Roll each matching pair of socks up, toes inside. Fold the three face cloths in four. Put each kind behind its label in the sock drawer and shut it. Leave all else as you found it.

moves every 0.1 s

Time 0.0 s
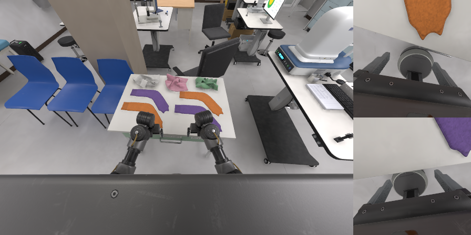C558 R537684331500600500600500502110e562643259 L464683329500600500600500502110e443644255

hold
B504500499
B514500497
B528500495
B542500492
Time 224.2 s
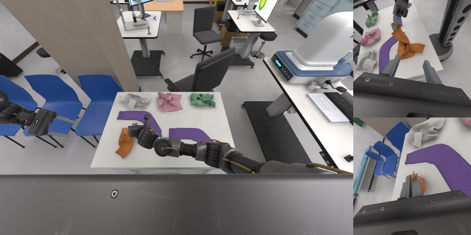C558 R441656335444555561582548531004e547630286 L375632315578563498468537413060e349552267

R524518488491516505500
R525517486492515505500
R525518484492515504500
R525517483492516504500
R525517482491516504500e502506488
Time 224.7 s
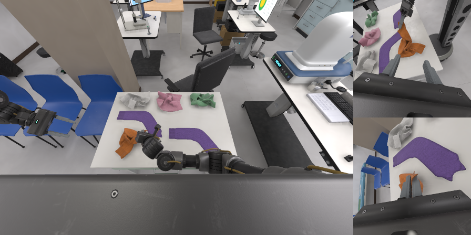C558 R452664328454560565582557505004e550635278 L375632315578563498468537413060e349553267

R526516483491515504500
R526516483491515504500
R526516483492516504500
R526515483493517505500
R526514483494517505500
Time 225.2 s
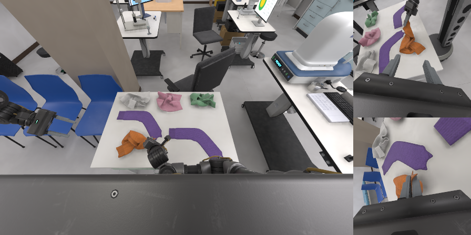C558 R465672320467567566575561475004e552639271 L375632315578563498468537413060e349552267

R526514482495517505500
R526514482495517504500e494508465
R526514481495517504500e494510454
R527513480495517504500e494509448
R527512480495517504500e496506450
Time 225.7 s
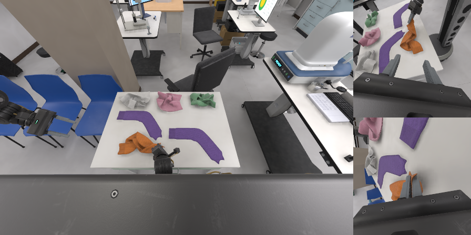C558 R479680310481572567557563448004e551643253 L375632315578563498468537413060e349552267

R523510483496514504500e496503457
R517508488497511503500e497501466
R509504494e497500480
R503501498
hold
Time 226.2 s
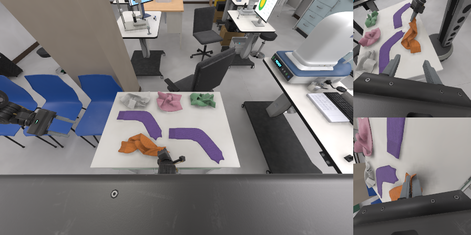C558 R486683305488574566546563437004e550643239 L375632315578563498468537413060e349552267

hold
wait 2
R501500500500500500510 L501502501499498500500
R503500501500500500536e501500494 L502504502498496501500
R505500501500499500500e503500491 L504507504497494503500
R507499501500498499521e506500491 L506508505497492504500
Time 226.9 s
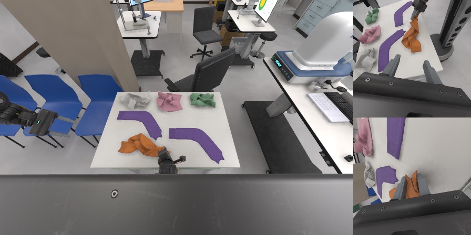C558 R487683305488574566546563437034e551643237 L376633316577564500471535411060e348553265

R508498501500495498500e508501491 L508508505496489505500
R509497501500492497500e509501488 L509507505495486505497
R510496500500490496500e510501486 L511506506494485506500
R510494500500490496500e508500486 L513506506494485506500
R512493500500490495500e507500486 L515506506494485506500
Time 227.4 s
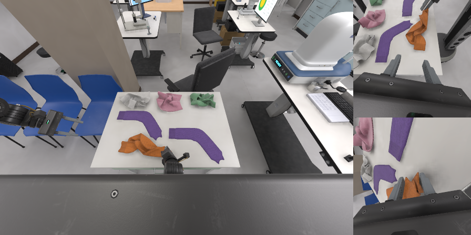C558 R492681306484575564557560444040e555644232 L380637319570571510489524404057e346554256

R513491501500490495503e507500487 L516506506494484506500
R513490501500490496500e509500491 L518505507495484506500
R514488501500491496500e508500492 L520505506495484506497
R515487500500491496500e505499489 L522505506494484506500
R516486500500490495500e500498486 L524504506494484505500
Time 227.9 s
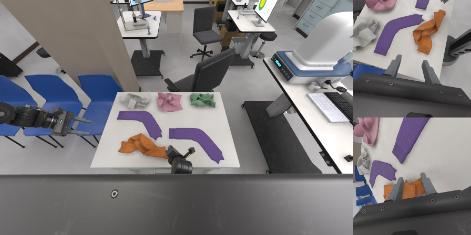C558 R498676306479577561570555455043e558644227 L389640322558579520514514402054e345554252

R517485500500490495500e497498484 L526503506495485505500
R517484500501490495500e493497484 L527503506495485506497
R519482500501491496500e488495484 L529503506494485506500
R520481500500491496500e482494486 L530503506494485506500
R517484500500493496500e484495494 L526502505495488505500
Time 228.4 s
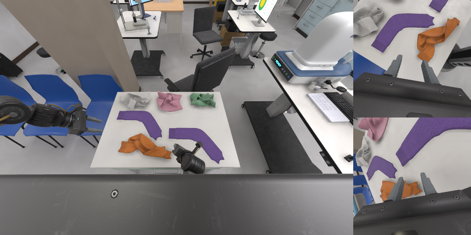C558 R507668306475578557581550468043e555642219 L403642325544586525538507408051e346555258

R512488500500494497500e489498502 L519501503496491503500
R506494500500497498500e495500504 L510500501498495501500
hold
hold
R500500500 L500500499500500500500
